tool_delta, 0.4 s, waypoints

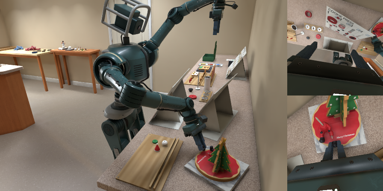R 247 576 739, 33 87 -37, -73 -1 -68, 14. L 421 114 1200, 0 100 0, -42 0 -91, 110. Base. Camera 1522, -2 39 92, 100 4 0

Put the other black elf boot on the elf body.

R502494504500501500497 L500500500 B500500500
